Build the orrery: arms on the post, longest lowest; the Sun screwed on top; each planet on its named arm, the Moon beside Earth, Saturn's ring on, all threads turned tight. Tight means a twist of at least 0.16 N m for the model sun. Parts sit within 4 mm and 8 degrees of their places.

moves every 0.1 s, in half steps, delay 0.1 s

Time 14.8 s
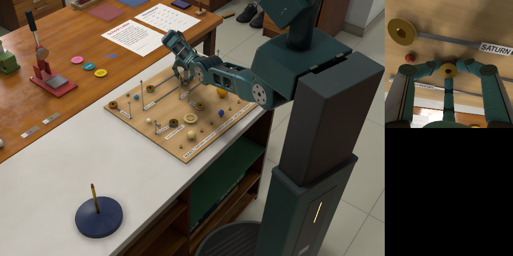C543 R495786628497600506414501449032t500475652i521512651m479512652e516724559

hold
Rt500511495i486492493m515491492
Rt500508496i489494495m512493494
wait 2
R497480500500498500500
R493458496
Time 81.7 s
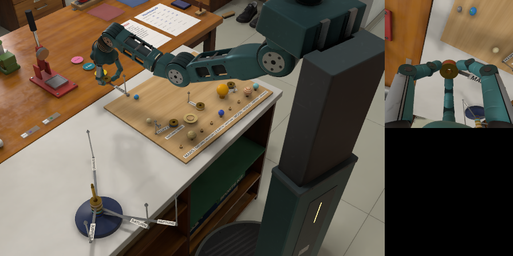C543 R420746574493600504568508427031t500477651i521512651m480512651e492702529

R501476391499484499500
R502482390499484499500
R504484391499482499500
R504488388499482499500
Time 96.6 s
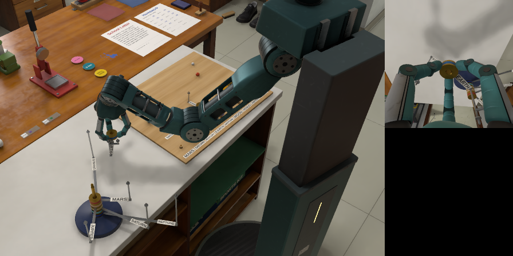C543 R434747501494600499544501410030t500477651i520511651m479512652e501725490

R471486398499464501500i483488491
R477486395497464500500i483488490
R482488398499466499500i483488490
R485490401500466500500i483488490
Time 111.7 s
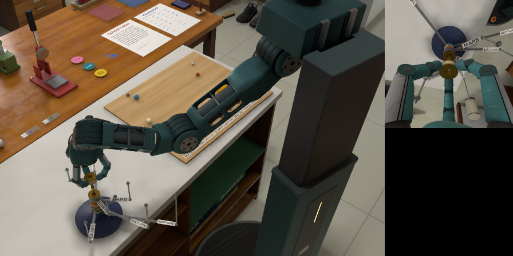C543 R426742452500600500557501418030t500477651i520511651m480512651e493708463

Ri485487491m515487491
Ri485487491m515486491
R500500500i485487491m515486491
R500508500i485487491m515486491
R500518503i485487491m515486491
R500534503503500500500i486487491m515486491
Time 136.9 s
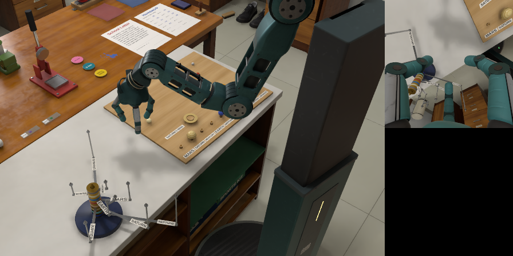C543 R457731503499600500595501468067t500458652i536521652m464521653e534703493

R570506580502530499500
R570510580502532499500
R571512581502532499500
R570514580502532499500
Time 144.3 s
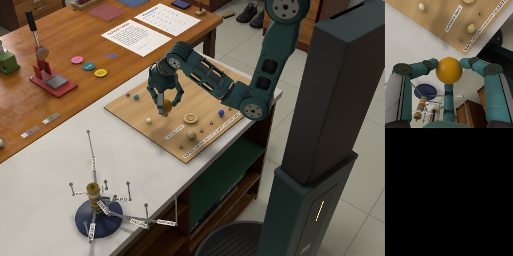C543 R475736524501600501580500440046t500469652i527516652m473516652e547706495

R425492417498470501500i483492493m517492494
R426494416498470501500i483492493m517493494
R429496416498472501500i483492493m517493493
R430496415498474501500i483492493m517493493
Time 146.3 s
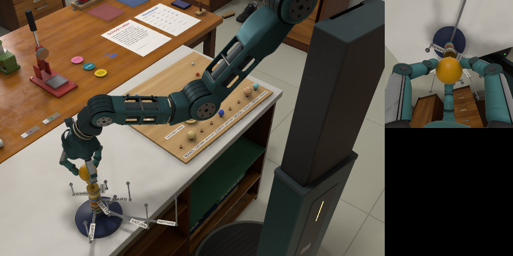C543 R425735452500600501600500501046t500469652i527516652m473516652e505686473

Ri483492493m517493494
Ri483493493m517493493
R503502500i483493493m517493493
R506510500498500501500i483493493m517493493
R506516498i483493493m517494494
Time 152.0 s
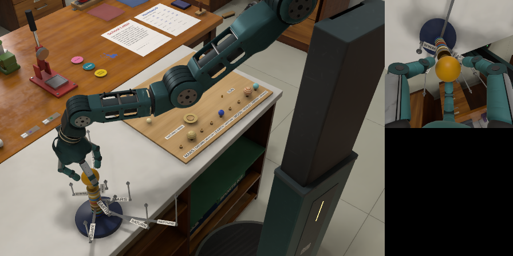C543 R426739452524597502597476505058t500462652i532519652m468519652e492674472

Rt500503500i498499500m502499500
Rt500508500i496498500m504498500
Rt500504500
Rt500499500i496498500m504498500
Ri496498500m504498500
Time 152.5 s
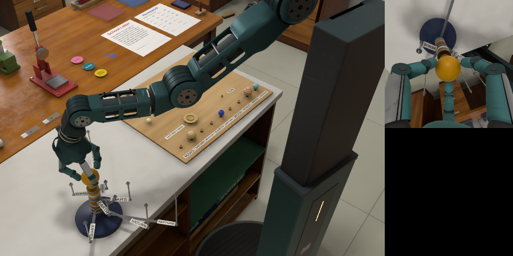C543 R426739452524597501597476505051t500467652i529517652m471517652e492674472

R501500502m504498500
Rt500504499i497498499m503498499
Rt500510497i490494496m510494496
Rt500515496i483490493m517490493
Rt500515495i482490492m519489491
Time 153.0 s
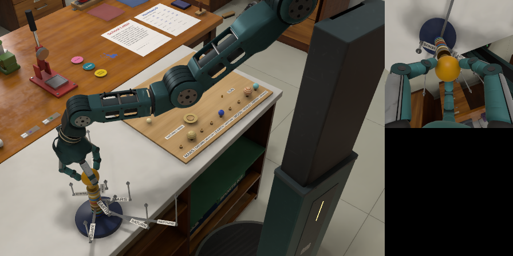C543 R426739452524597501597476505045t500467652i526515652m474515652e492674472

R500500500500504500500
R500500500500522500500m518490492
R500500503500544500500
R500500503500570500500
R503500503500592500500
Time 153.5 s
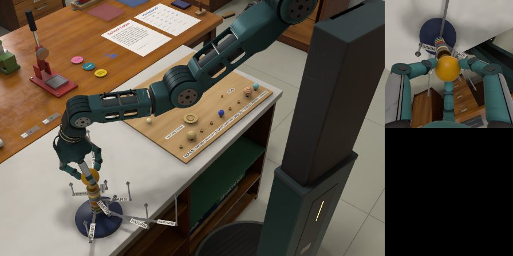C543 R426739452523597497597476489045t500468652i525515651m474515652e492674471

R503500503500602500500
R503500503500604500500
R503500503500604500500
R503500503500604500500
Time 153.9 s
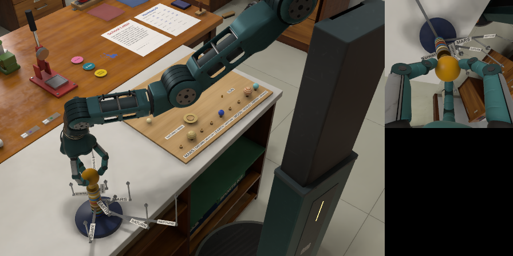C543 R426739452516597482565476428045t500468652i525515651m474515652e491672470

R501500502500604500500
R503500500499604498500
R503500500499602498500
R503500500500602500500
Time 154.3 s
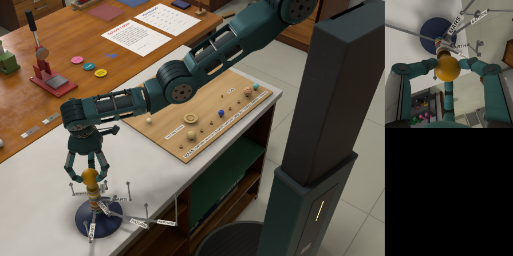C543 R426739452498597476496476403045t500468652i525515651m474515652e488668469

R503500500500604500500
R503500500499604498500
R502500499499604498500i483491493
R502500499500604500500
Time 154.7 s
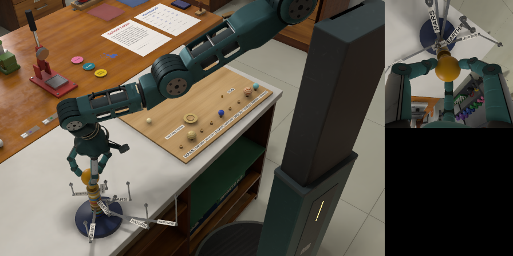C543 R427739452483597484430476433045t500468652i525515651m474515652e485663469

R502500499498604501500i483492493
R500500500498604501500i483492493
R500500500497604500500i483492493
R499500498498604501500i483492493m518491493
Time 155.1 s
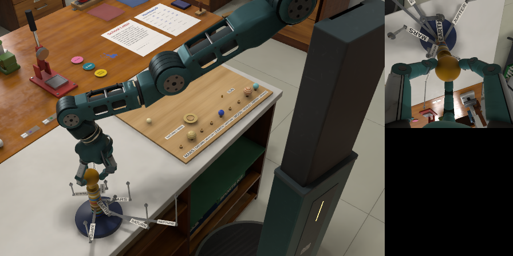C543 R427739452476597501403476501045t500468652i525515651m474515652e485662470

R499500498498604501500i483492493m518491493
R499500498498606501500i483492493m518491493
R497500500498606501500i483492492m518491492
R497500500498604501500i482492492m518491492
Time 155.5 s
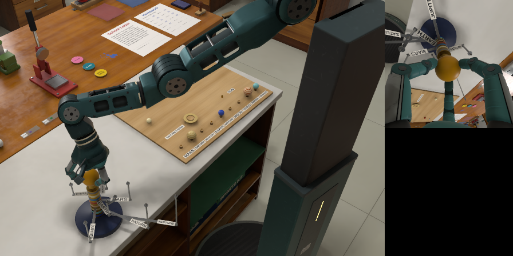C543 R426739452483597517431476569045t500468652i525515651m474515652e486666472

R498500501498604501500i483492493m518491492
R498500501498604501500i483492493m518491492
R497500503500604503500i483492493m518491492
R497500503500606503500i483492493m518491492
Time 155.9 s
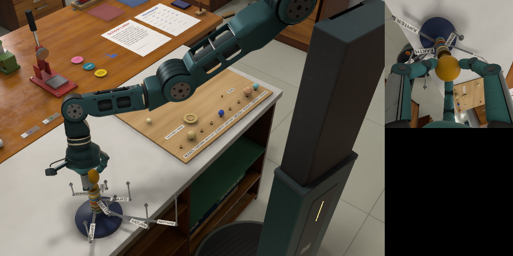C543 R426739452501597524498476597045t500467652i525515651m474515652e489670473

R497500503500606503500i483492493m518491492
R498500504500600503500i483492493m518491492
R500500503500582503500i483492493m518491492
R498500501501560502500i483492493m518491492
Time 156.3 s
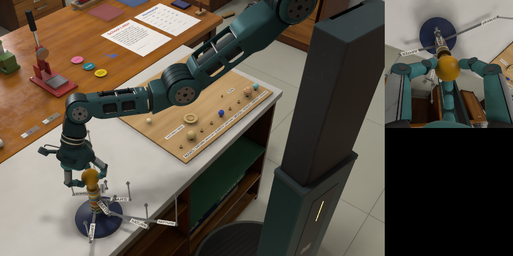C543 R426739452517597517566476571045t500467652i525514651m474515652e492674473

R498500501501532502500i483492493m518491492
Ri483492493m518491492
Ri483492493m518491492
Ri483492493m518491492
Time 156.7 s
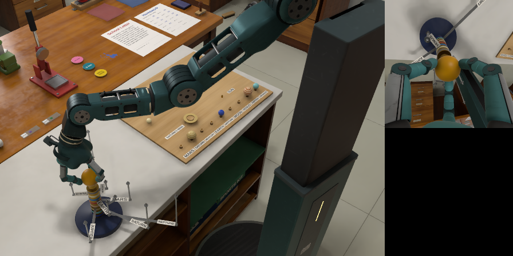C543 R426739452520597512584477550045t500467652i525515651m474515652e493674473

Rt500510497i488495496m513494495
Rt500503499i496498499m504498499
R500500500500496500500t500499500i501500500m499500500
R500500500500484500500t500499500i501501500
R500500500500470500500t500498500i501501500m499501500
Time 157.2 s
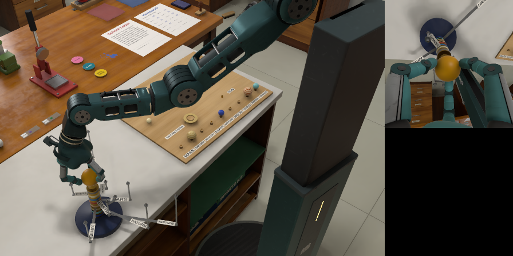C543 R426739452520597512582477552048t500466652i527515652m473516652e493674473

R502500499500448500500t500498500i502501500m498501500
R502500499500426500500t500497500i502501500m498501500
R503500500500410500500
R503498500500400500500t500499500i503502500m497502500
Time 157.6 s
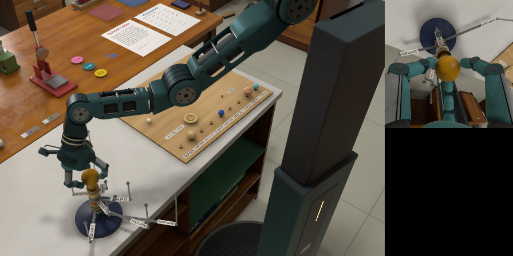C543 R426739452512597520552477582053t500463652i528516652m471517652e492674473

R503498500500394500500i503502500m497502500
R503500500500394500500i503502500
R503500500500394500500
R501500502500394500500
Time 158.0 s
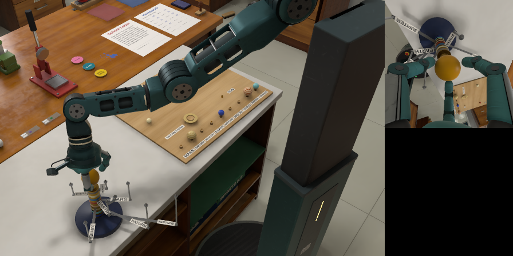C543 R427739452494597523479476595058t500462652i532518652m468519652e490671473

R501500502502394499500
R501500502502394499500
R501498502500394500500
R503498503500394500500
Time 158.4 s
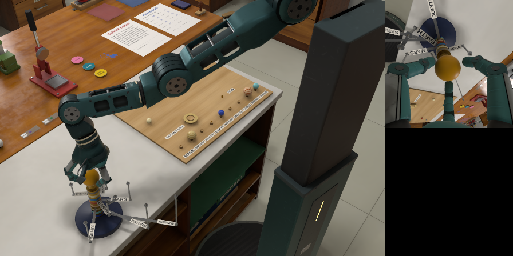C543 R426739452480597513418476551058t500462652i532519652m468519652e486665471

R503498503500394500500
R501500502500394500500
R500500503500394500500
R500500503502394499500
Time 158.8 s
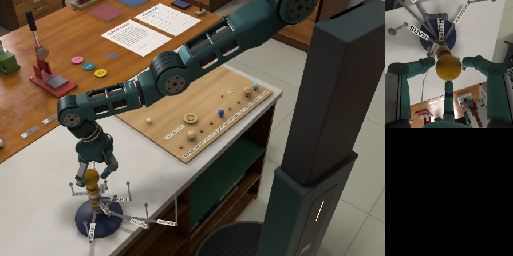C543 R426739452476597494406475477058t500462652i532519652m468519652e485663470

R498500501502394499500
R497498500500394500500
R498500501500394500500
R500500500500394500500
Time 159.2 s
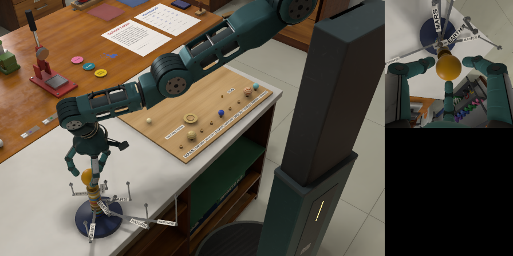C543 R426739452488597479450476417058t500462652i532519652m468519652e486663469

R499500498500394500500
R497500500500394500500
R497500500500394500500
R499500498500394500500
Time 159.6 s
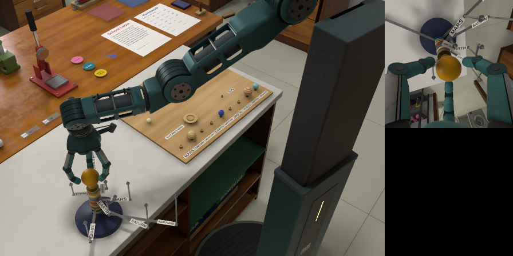C543 R426739452506597477524476406058t500462652i532519652m468519652e488668469

R499502498501394502500
R499500498498394501500
R500500497500394500500
R499500498500400500500
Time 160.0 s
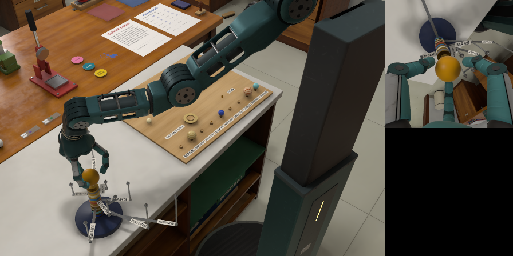C543 R426739452521597488584476452058t500462652i532519652m468519652e491672470

R499500498500416500500
R500500500500438500500
R500500500498468501500
hold
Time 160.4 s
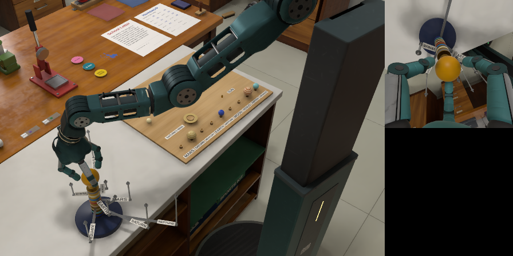C543 R426739452524597501597476503058t500462652i532519652m468519652e492673471

R501500502500500500500
R501500502
hold
Rt500502500i498499500m503498500
Rt500508500i493496500m504498500
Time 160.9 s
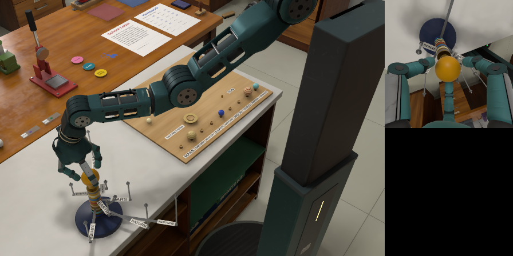C543 R426739452524597501597476505058t500462652i532519652m468519652e492674472

Rt500509500i497498500m504498500
Rt500504500i497498500m504498500
Rt500497500i497498500m504498500
Rm501500500
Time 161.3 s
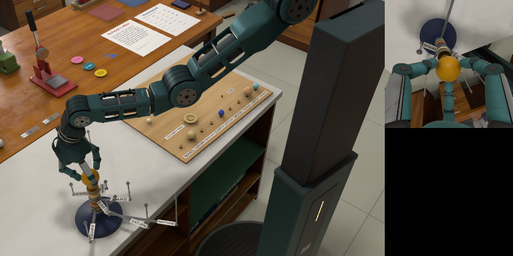C543 R426739452524597501597476504049t500467653i528516652m471517653e492674472

Rt500505499i497498499m504497499
Rt500513497i490494496m512493495
Rt500518494i483490492m519489491
Ri482490492m519489491
R501500502500504500500
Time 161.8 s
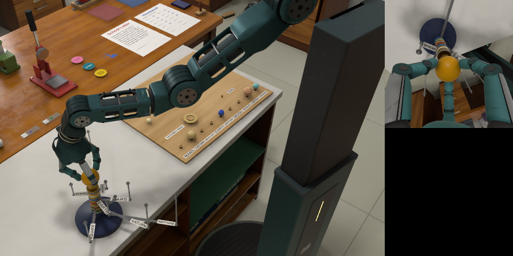C543 R426739452524597501597476504045t500468652i525515651m473516652e492674472

R501498502500520500500
R501498502500542500500
R501500502500572500500i484491493
R503498503500588500500
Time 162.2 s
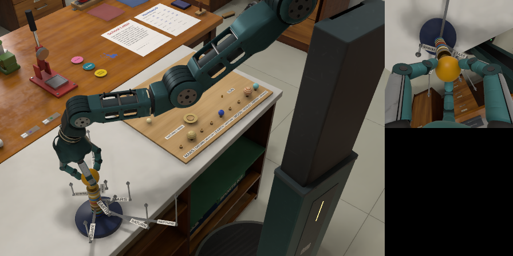C543 R426739452524597497597476489044t500468652i525514651m473515652e492674471

R501498502500570500500
R500498500500546500500
R500498500500536500500
R500498500500534500500
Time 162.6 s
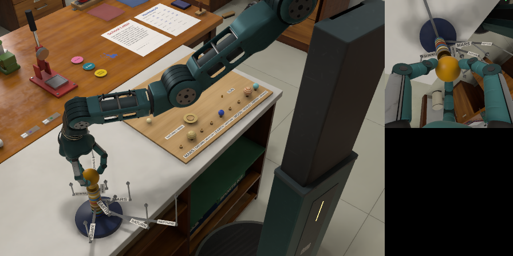C543 R426739452519597486579476443044t500468652i525514651m473515652e492673471

R500498500500534500500
R500498500500540500500
R502498499500566500500
R503498500500590500500
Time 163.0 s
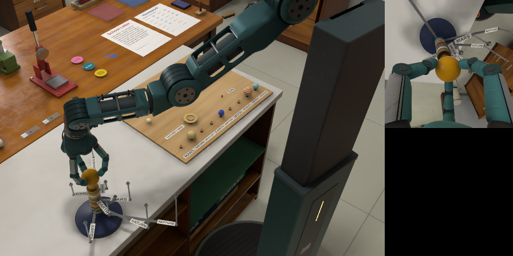C543 R426739452515597481561476424044t500468652i525514651m473515652e491671470

R503498500499602498500i483492493m519490492
R502498499499604498500t500516495i483492493m519490492
R502498499500604500500i483492493m519491492
R502498499500604500500i483492493m519491492
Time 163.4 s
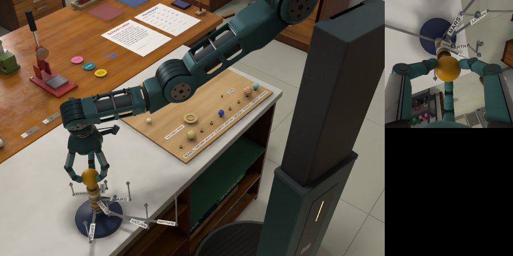C543 R427739452499597476496476403044t500468652i525514651m473515652e488667469

R502498499500604500500i483492493m519491492
R500498497500604500500i483492493m519491492
R500498497500604500500t500516494i483492493m519491492
R500498497497604500500i483492493m519491492
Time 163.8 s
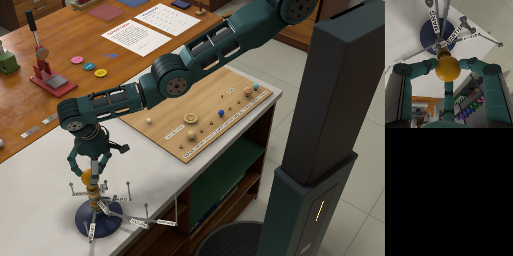C543 R427739452482597484429476433044t500468652i525514651m474515652e485663469

R499498498497604500500i483492493m519491492
R499498498498604501500i483492493m519491492
R499498498498604501500i483492493m519491492
R499498498498604501500i483492493m519492492
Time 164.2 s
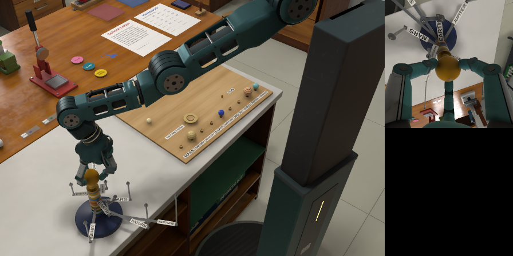C543 R427739452476597501403476501044t500468652i525514651m474515652e485662470

R497498500497604500500i483492493m519492492
R497500500497604500500i483492493m518492493
R497500500498604501500i483492493m518492493
R497500500498604501500i483493493m518492493
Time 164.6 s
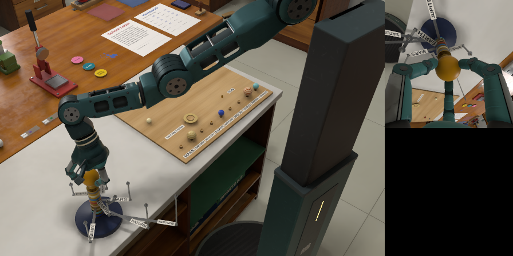C543 R426739451483597518431476568044t500468652i525514651m474515652e486665471

R496500501498604501500i483493493m518492493
R497500503498604501500i483493493m518492493
R497500503500604503500i483493493m518492493
R497500503501604502500i483493493m518493493
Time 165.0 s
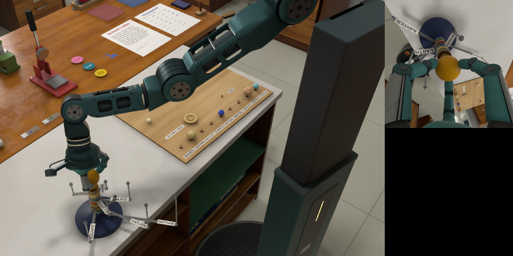C543 R426739451500597524498476597044t500468652i525514651m474515652e489670472

R498500504500604500500i483493493m518493493
R500500503498600501500i483493493m519493493
R500500503500584503500i483493493m518493493
R501500502501562502500i483493493m518493493
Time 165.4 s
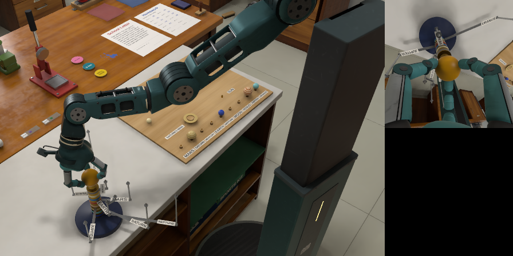C543 R426739452518597518566475571044t500468652i525514651m474515652e491672472

R501500502501532502500i483493493m519493493
Ri483493493m519493493
Ri483493493m519493493
R502500499500500500500i483493493m519493493
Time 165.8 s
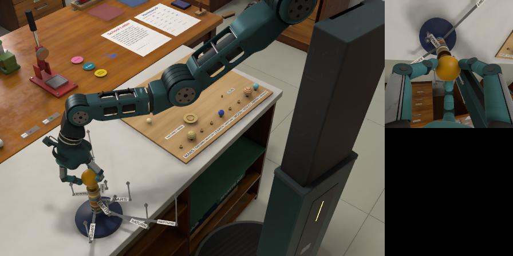C543 R426739452521597513583476550044t500468652i525514651m474515652e492673472

Ri483493493m519493493
Ri483493493m519493493
Rt500512496i488495495m513495495
Rt500503499i496499499m504499499
R502500499500496500500t500499500i501500500m499500500
R502500499500484500500t500499500m499501500
R502500499500468500500t500498500i501501500m498501500
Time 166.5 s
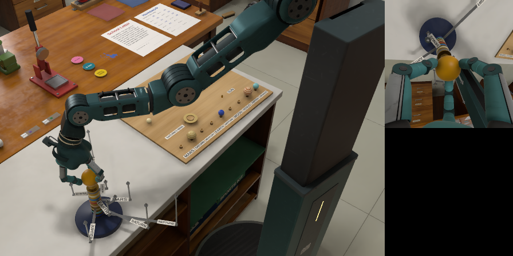C543 R426739452521597513583476551046t500467652i526515652m473515652e492673472

R503500500500448500500t500498500i502501500m498501500
R503500500500428500500t500496500i503502500m497502500
R502500499500410500500i503502500
R502500499500398500500m498501500
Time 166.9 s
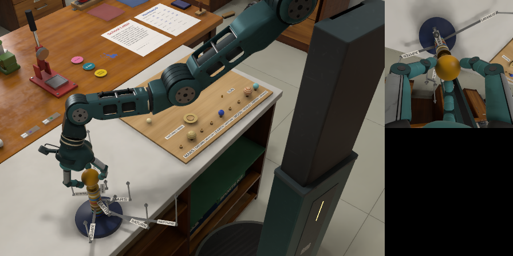C543 R426739452515597520558475577052t500464652i528516652m471517652e491673472

R503498500500394500500i502501500m498501500
R503498500500394500500i502501500
R503500500499394498500m498501500
R501500502499394498500i501501501
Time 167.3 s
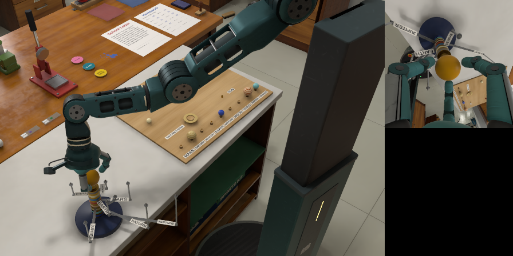C543 R426739452497597525488475596057t500462652i531518652m469518652e489670472

R501498502500394500500
R503500503500396500500
R503498503499394498500
R503498503499394498500
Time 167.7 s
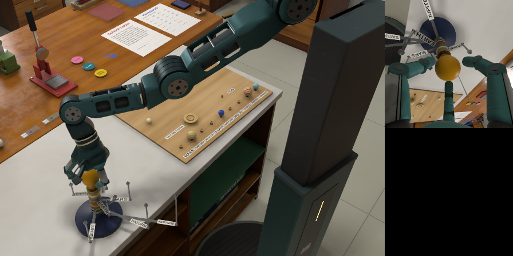C543 R426739452480597515423475559059t500462652i532519653m467519652e487666471

R501498502500394500500
R500500503500394500500
R500500503500394500500
R498500501500394500500
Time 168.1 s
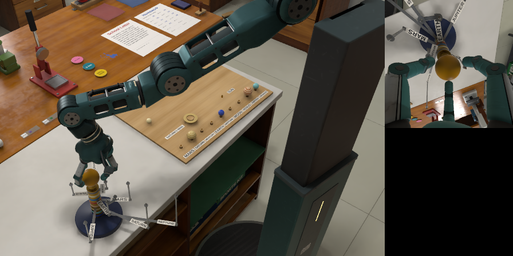C543 R426739452476597496404476487059t500462652i532519653m467519652e485662470

R500500500500394500500
R498498501500394500500
R498500501501394502500
R498500501501394502500
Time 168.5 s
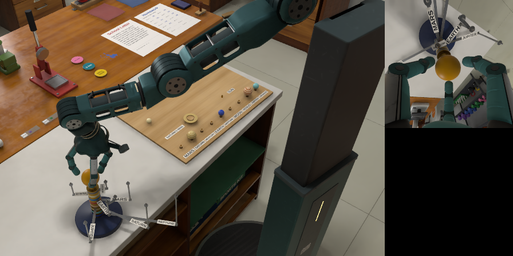C543 R426739452486597480442475422059t500462652i532519653m467519652e486664469

R499500498502394499500
R499500498500394500500
R497500500500394500500
R497502500500394500500
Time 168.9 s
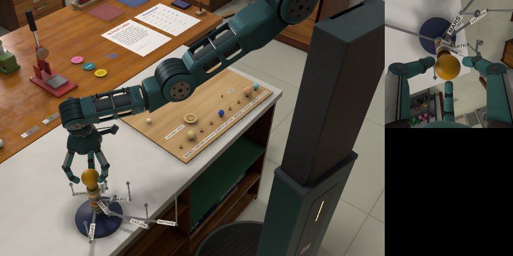C543 R426739452504597476515475404059t500462652i532519653m467519652e488668469

R497500497500394500500
R499500498500396500500
R499500498500394500500
R500500497498398501500
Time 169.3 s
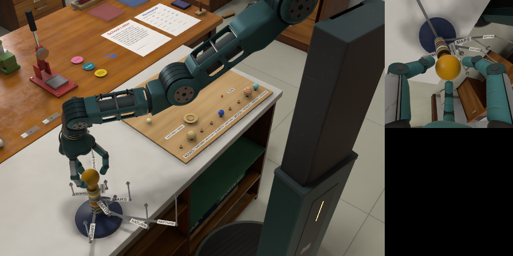C543 R426739452520597486579475443059t500462652i532519653m467519652e491671470

R499498498498416501500
R500500500500440500500
R500500500500468500500
hold
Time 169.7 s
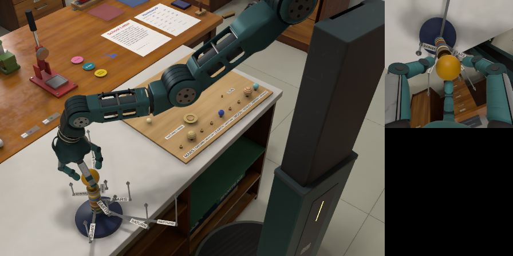C543 R426739452525597500597475500059t500462652i532519653m467519652e492673471

hold
R501500502500500500500
hold
Rt500503500i497498500m502499501
Rt500505500i495497500m507496501
